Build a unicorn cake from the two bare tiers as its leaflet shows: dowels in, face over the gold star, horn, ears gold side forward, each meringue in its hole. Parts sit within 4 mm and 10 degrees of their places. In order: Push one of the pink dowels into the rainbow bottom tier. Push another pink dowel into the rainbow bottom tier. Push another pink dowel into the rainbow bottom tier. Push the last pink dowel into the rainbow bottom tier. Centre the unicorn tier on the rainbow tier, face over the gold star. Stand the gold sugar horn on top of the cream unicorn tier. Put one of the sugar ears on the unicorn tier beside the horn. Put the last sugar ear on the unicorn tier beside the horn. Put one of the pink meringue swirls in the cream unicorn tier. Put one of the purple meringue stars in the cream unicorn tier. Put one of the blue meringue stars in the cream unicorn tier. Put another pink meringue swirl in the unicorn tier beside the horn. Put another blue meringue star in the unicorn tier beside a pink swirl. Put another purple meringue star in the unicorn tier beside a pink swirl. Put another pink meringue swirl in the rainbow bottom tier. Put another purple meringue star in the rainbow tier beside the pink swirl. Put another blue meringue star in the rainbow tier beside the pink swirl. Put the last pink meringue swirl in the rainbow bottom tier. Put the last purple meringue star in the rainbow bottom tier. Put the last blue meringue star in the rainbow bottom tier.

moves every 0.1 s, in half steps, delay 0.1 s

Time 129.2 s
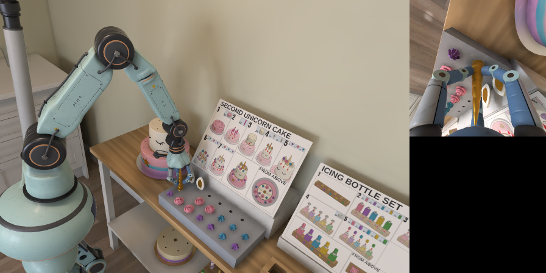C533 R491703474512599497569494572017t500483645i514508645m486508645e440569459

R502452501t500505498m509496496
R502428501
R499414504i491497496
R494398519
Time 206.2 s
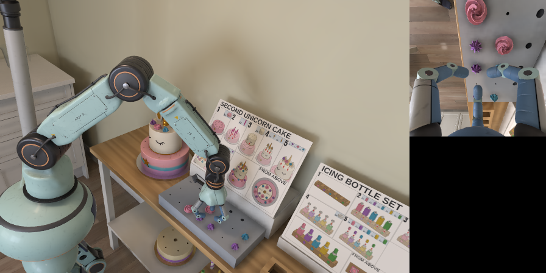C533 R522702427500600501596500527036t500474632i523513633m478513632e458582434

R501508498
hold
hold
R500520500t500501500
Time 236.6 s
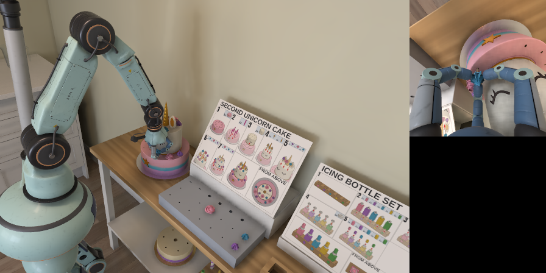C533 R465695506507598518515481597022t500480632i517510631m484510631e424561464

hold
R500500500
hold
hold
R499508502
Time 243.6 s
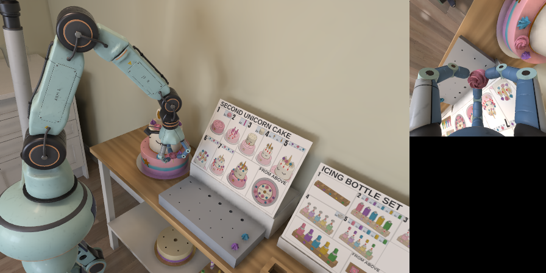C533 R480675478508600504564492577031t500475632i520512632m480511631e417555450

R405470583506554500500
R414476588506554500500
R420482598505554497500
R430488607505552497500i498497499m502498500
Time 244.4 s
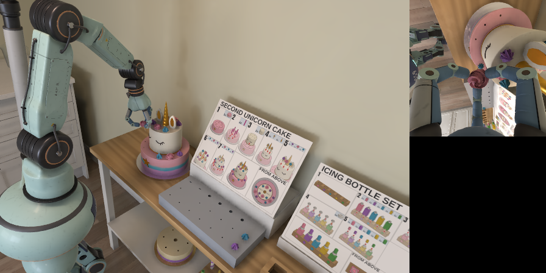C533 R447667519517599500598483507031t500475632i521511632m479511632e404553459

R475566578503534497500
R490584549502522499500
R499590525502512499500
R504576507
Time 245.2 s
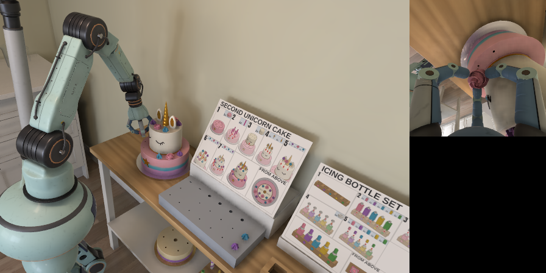C533 R443691537519598496596481479031t500475632i521511632m480511632e412566485

hold
R504508501
R506514502
R504514499
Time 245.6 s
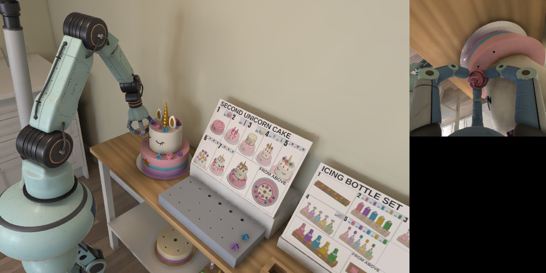C533 R443692537519598496596481480031t500475632i521511632m480511632e412566485

R503510497
R503510497
R502510499
hold
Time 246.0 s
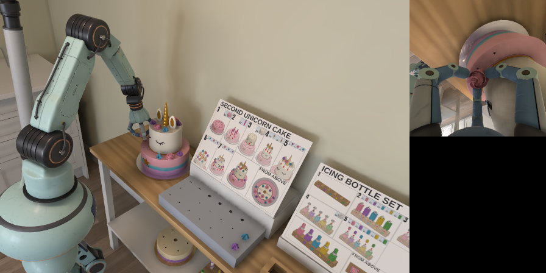C533 R444695537519598496596481479031t500475632i521511632m480511632e413568487

hold
hold
R501506498
R502512499i498498499m502499499
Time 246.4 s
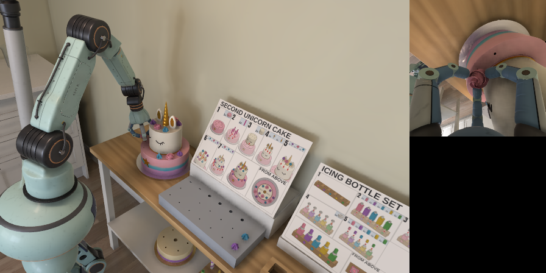C533 R444695537519598496596481479031t500475632i521511632m480511632e413568487

R502510501t500501500i499499500m501500500
Rt500499500i501501500m499501500
Rt500497500i503502500m497502500
Rt500494501i504503500m495502500
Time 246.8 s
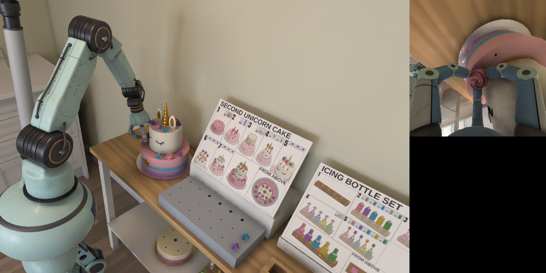C533 R445697537519598496596481480033t500474632i522511632m479512632e414569488

Rt500495500i504503500m495503500
hold
hold
hold
Rt500501500
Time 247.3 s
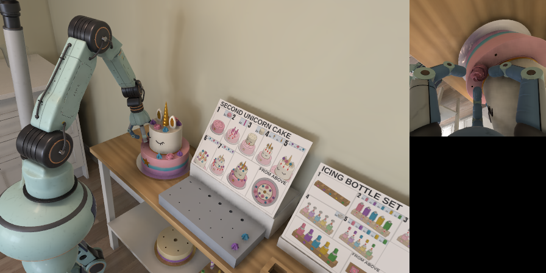C533 R445697537519598496596481480044t500470632i526515632m473515632e414569488

Rt500501500
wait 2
R498476501t500503500i496498500m504498500
R494448500
R491418502t500501500i499500500m501500500
R489394503t500503499i497499498m503499498
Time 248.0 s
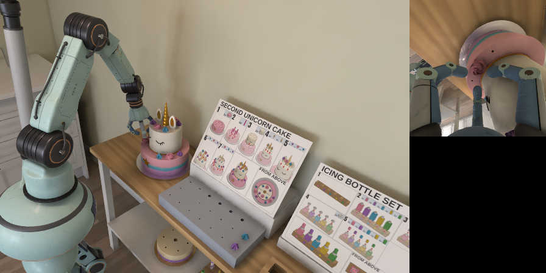C533 R444690537519598496596481480038t500472632i523513632m476513632e412566485

R489378501t500499500i500501500m500501500
R496378493t500501499i497498499m503499499
R520400466498496501500t500502499i496497499m504498499
R546426434499492504500
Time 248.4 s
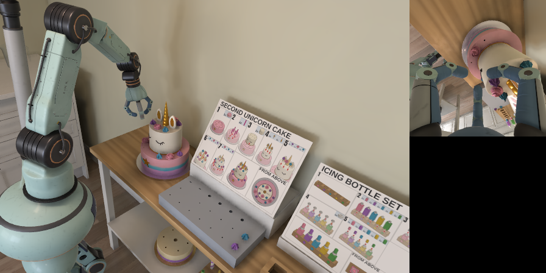C533 R442664536519598497596481480035t500473632i522513631m478513631e406557471

R565466412498492506500t500499501i501501501m499500501
R576498403499492504500t500499502i503502502
R579520400499490504500
R576526401499490504500
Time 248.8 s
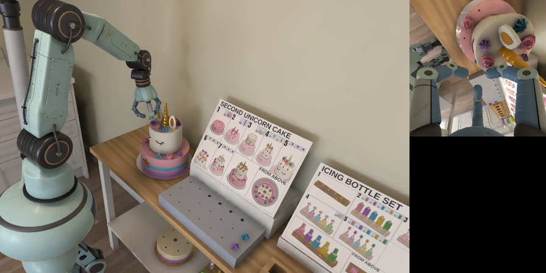C533 R456659517516599498598484487034t500473632i521512632m479512632e405553457

R579528400499490504500
R579528400497490503500
R579530400498490501500
R578530402499490502500
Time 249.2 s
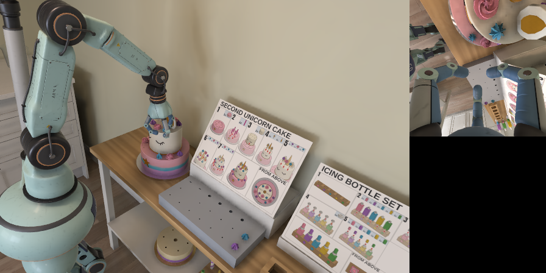C533 R473665495512599499599488494035t500474633i522513633m478512632e409553452

R579530400499488504500
R580528402499488504500
R581530400498490501500
R578530402498490501500
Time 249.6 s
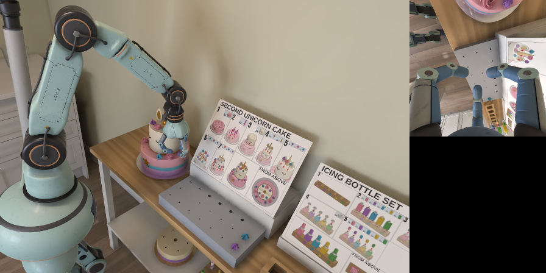C533 R489671474509600501600491503035t500474633i522513633m478512632e418555450

R579530400497490503500
R578530402497490503500
R578530402498490501500
R578532402498490501500
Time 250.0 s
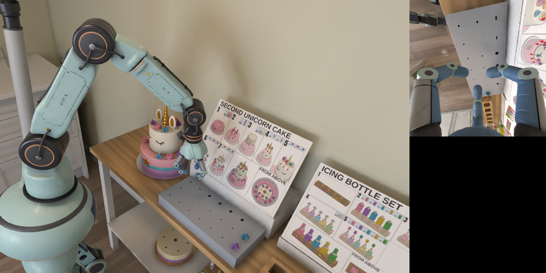C533 R506677452506600501599494511035t500474633i522513633m478512632e432561446

R578532402497490503500
R580530402497490503500
R581530400499490504500
R579532400499490502500
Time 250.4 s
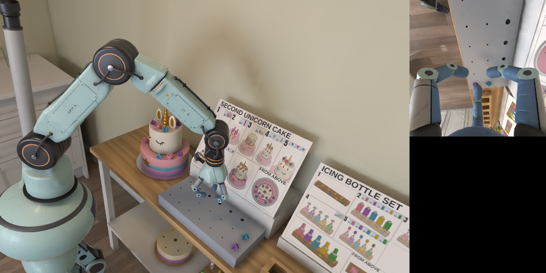C533 R523683431503600501598497519035t500474633i522513633m478512632e447571437

R578536402498490501500
R574544409498490501500
R558560427498492501500
R540574449498496501500
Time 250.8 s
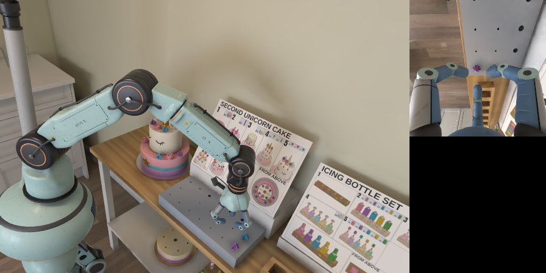C533 R539691411500600501597500526035t500474633i522513633m478512632e461587427

R522570473498498499500
R509558490
R502532499
R499512502
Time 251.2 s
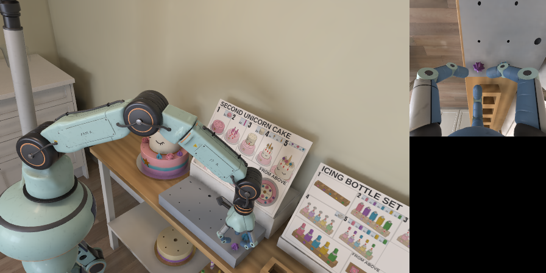C533 R543704405499600500596500527035t500474633i522513633m478512632e469600422

hold
hold
R502522501t500502500i499500500
R504542501t500504499i496498499m503498499
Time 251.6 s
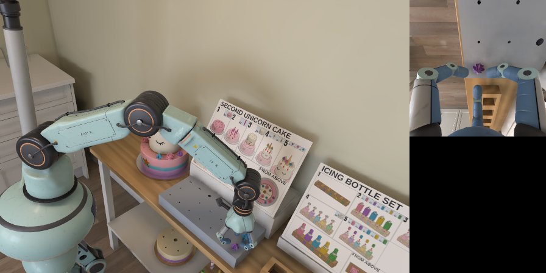C533 R543705405500600500596500527035t500474633i522513633m478512632e469600422

R501546502t500501500i500499500m500500501
R499540502t500502499i498498499m502499499
R500522500t500499500i500499500m500500501
Rt500502499i497498499m503499499
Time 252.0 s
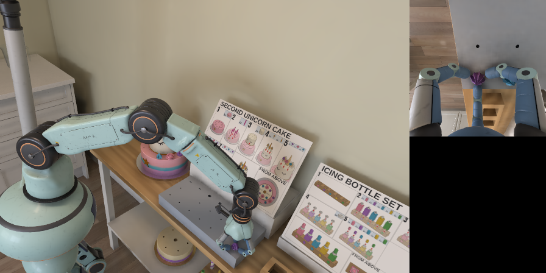C533 R543714406500600500596500527030t500477632i520511631m480512632e471605422

Rt500502499i496498498m504498498
Ri496498499
Rt500502500m503498499
Ri498499500
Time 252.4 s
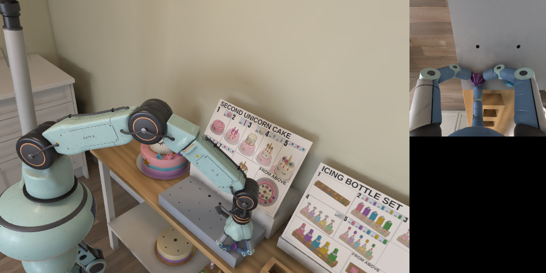C533 R543714406500600500596500527024t500479631i517509630m483510630e471606422

hold
Rt500502500i497499499
Rm503498499
Rt500502500
R500498500
R500480500
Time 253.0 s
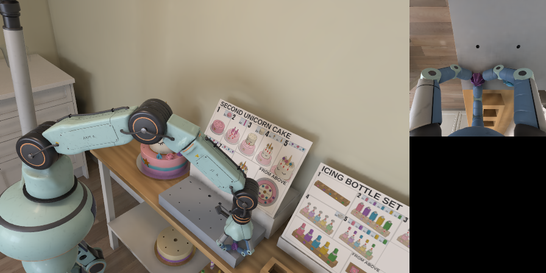C533 R543714406500600500596500527023t500480631i516509630m483510631e471606422

R500456500
R498426501
R491408510i498498500
R466410532502500499500
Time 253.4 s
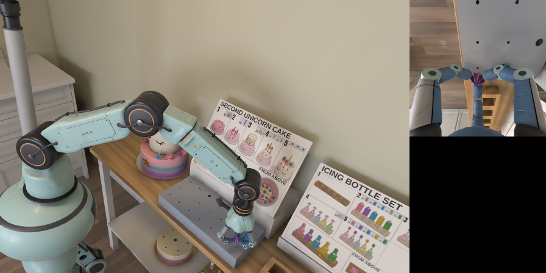C533 R543702406500600500596500527022t500480631i516509631m483510631e469600422

R440422556
R421448573501500498500
R412470583501500498500
R409484584502500499500
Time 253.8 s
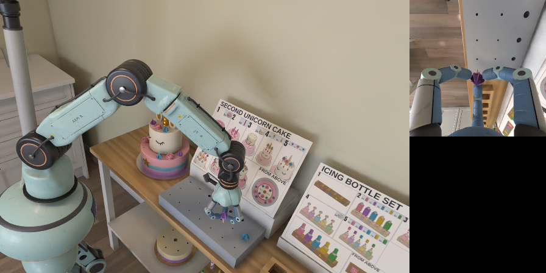C533 R529688419503600500596497527022t500480632i516509632m483510631e457581429

R409488586502500499500
R409488584503500497500
R407488586
R407488586502500499500
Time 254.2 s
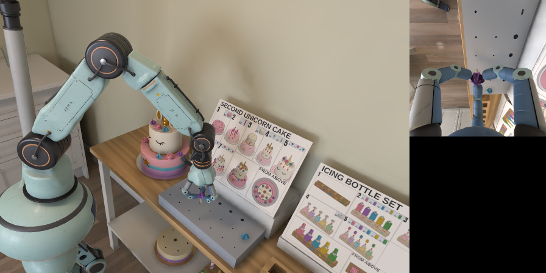C533 R509686437506600502596494527022t500480632i516509632m483510631e443568438

R407490586503500497500
R406488588505500497500
R409488586504500499500
R409490584502500499500
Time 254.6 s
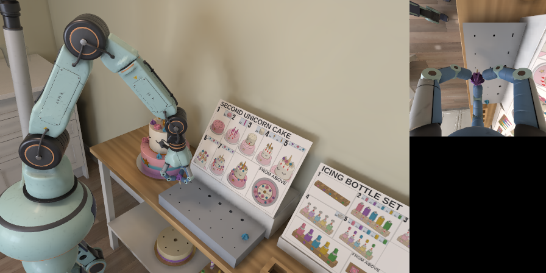C533 R489683456509600503596491526022t500480632i516509632m483510631e427558445

R409490586502500499500
R409488586503500497500
R409488586505500497500
R408488588
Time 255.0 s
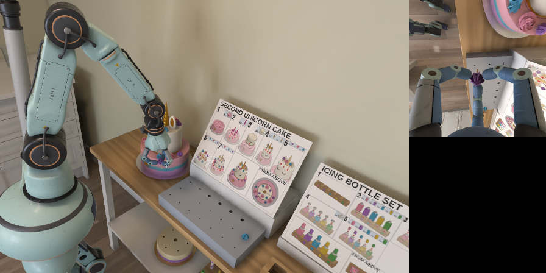C533 R469681475512599504596487526022t500480632i516509632m483510631e413553448

R411490587504500499500t500502499i497499498m502499500
R411494591503500497500
R419496595
R432506605504500499500
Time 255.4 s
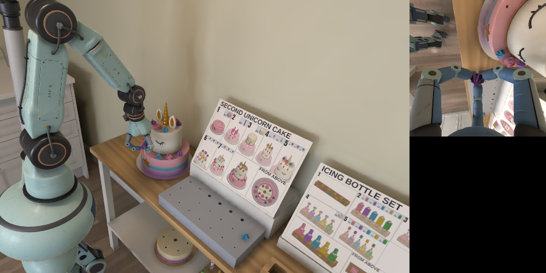C533 R450679494515599505595484526022t500480632i515509631m483510632e403551449

R451518613504500499500m503498498
R478532612504500499500i498499499
R499544604504500499500
R507550569
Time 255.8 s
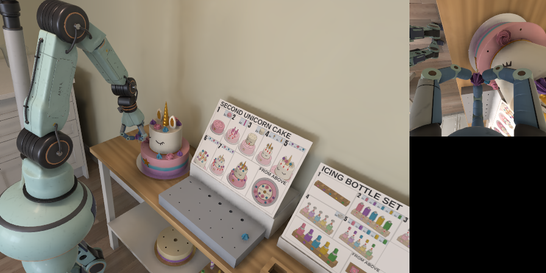C533 R442684517516598507595482525022t500480632i515509631m483510632e406554461

R509546534502500499500
R507528512
hold
hold
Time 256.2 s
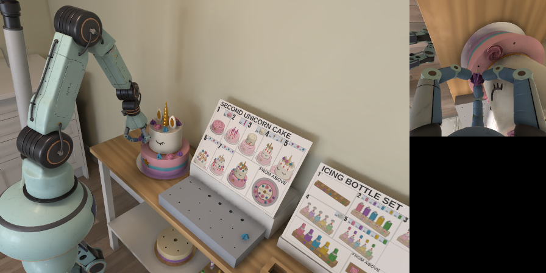C533 R444691524517598508595481525022t500480632i515509631m483510632e411560473

hold
R501508502
R503516503
R506516502
R504512499
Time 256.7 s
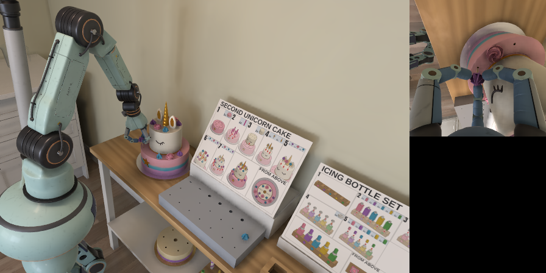C533 R444693524517598508595481525022t500480632i515509631m483510632e412560474

R502510499
R502508501
hold
R500502500
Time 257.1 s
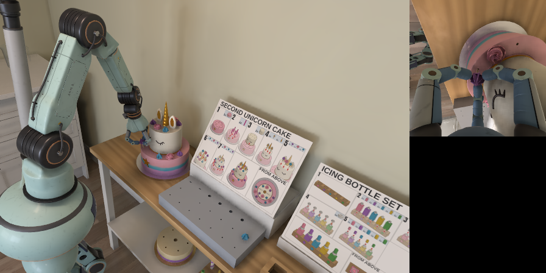C533 R445695524517598508595481525022t500480632i515509631m483510632e413562476

hold
hold
R502506501
R502512501i499499500m502498499
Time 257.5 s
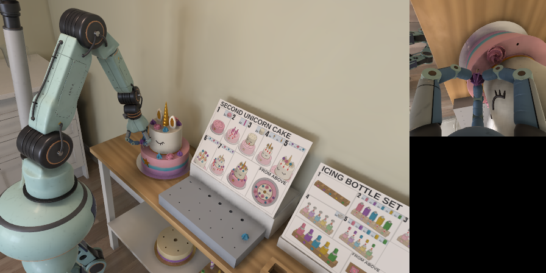C533 R445695524517598508595481525022t500480632i515509631m483510632e413562476

Rt500501500i499500500m501499500
R500502500t500499500i501501500m499501500
R500500500t500497500i503502500m497502500
Rt500496500i504502500m497502500
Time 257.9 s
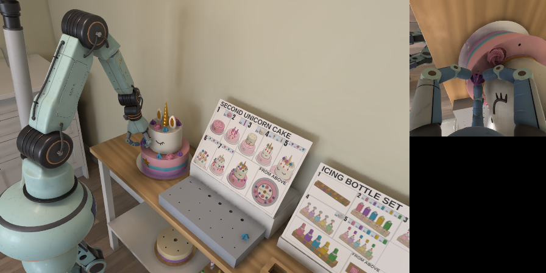C533 R445697524517598508595481525024t500479632i516510631m482511632e414563477

hold
Ri503502500m498501500
Ri502501501
Rt500499501i502501501
Rm499500501
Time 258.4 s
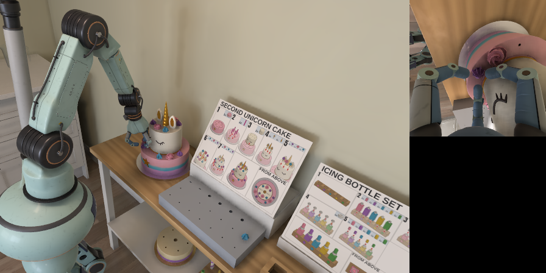C533 R445697524517598508595481525033t500475632i521512632m479513632e414563477

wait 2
R496476499
R493450490
R487440451499506502500
R490450412499514504500i501501500m499500500
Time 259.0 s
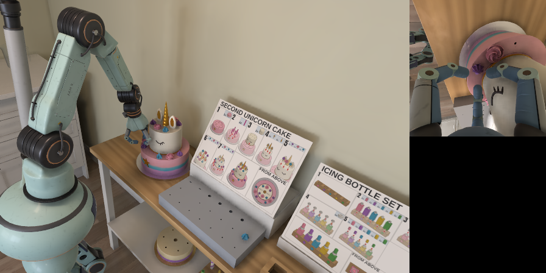C533 R444692524517598508595481525034t500474633i522512632m478513633e412560473

R515474390499522504500
R544498384496524505500
R573510392496524505500
R590514403499524504500
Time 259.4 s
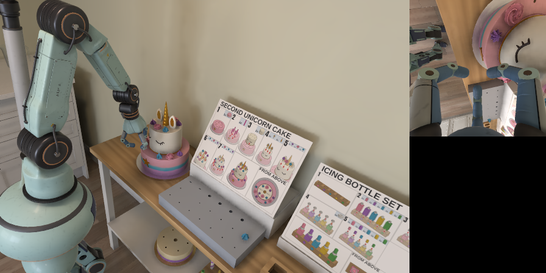C533 R447685502515599506598484512035t500474633i522513632m477513633e408554457

R602518406499526504500
R606518414499524504500
R612518415497524503500
R611518417497522503500
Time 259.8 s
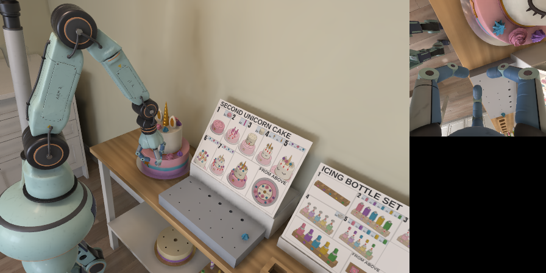C533 R467689482512599504599488494036t500474633i522513632m477513633e417556454

R611518417499522504500
R609518417499524504500
R610518415497524503500
R611518417498522501500
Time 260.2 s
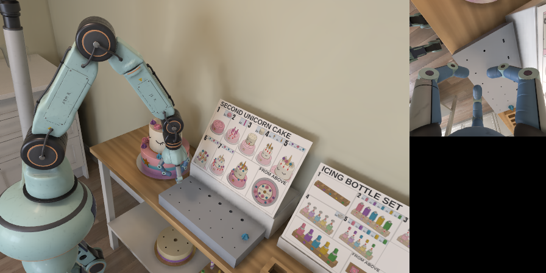C533 R490692464508600503597492478036t500474633i522513632m477513633e433562450

R612520415499522502500
R612520415499524504500
R609518419499524504500
R609518417499522504500
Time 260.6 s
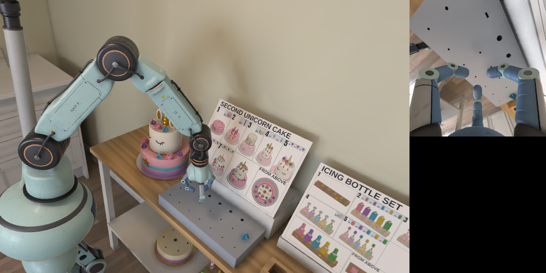C533 R514695447505600501592496462036t500474633i522513632m477513633e449573443

R609520417499522502500
R609520419498522501500
R606520420498522501500
R598520426499520502500
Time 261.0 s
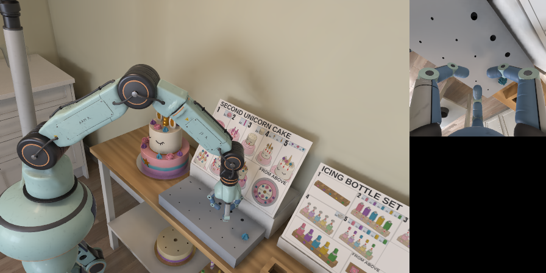C533 R537699429502600500585499447036t500474633i522513632m477513633e464589434

R572524446499514502500
R543530467500510500500
R518520487
R505508495
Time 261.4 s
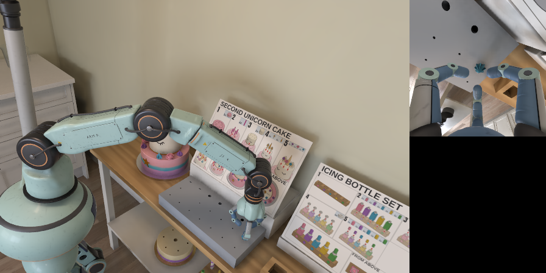C533 R553704417499600501578501438036t500474633i522513632m477513633e473609427

hold
R500500500
R499502502m501500500
R499520502t500503499i497498499m504498498
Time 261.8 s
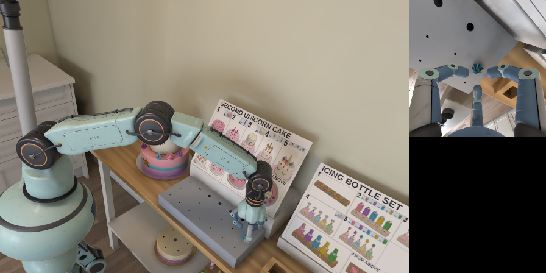C533 R553705416500600500578500437036t500474633i522513632m477513633e474610427

R500540500t500502500i498498500m502499500
R500546500t500502499i498498499m503499499
R500538500t500499500i500500501m500500501
R500522500t500501499i498499499m503499499
